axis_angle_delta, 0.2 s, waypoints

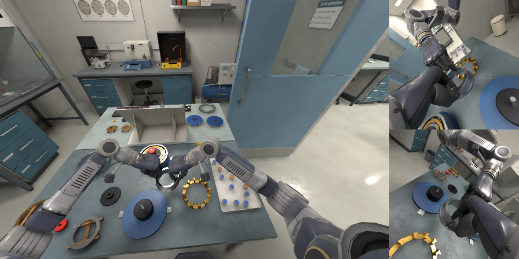R 420 53 134, 1 16 -99, 1 99 16, 0, tips 16 37 124, 16 55 126, 6 45 63, -10 42 56, -22 41 51. L 439 141 134, 0 -16 -99, 0 99 -16, 0, tips 15 -38 124, 16 -56 125, 6 -45 63, -10 -42 56, -22 -41 51. Base. Camera 119 -6 682, 75 -6 -66, -8 -100 0

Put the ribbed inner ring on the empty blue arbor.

right position: -3.1 3.4 1.5; rotation: 0.58 0.18 0.79 0.2; thumb: 0.3 3.1 -1.5; index: 0.7 -3.3 -1.9; middle: 0.0 0.0 0.0; ring: -0.1 0.2 -0.1; little: 0.0 0.1 0.0
left position: -3.1 3.4 1.5; rotation: -0.17 0.86 -0.49 0.4; gripper: 0.0; thumb: 0.5 -3.1 -1.6; index: 0.6 3.0 -1.6; middle: 0.0 0.0 0.0; ring: -0.1 -0.1 -0.1; little: 0.0 -0.1 -0.1
base: 0.0 0.0 0.0
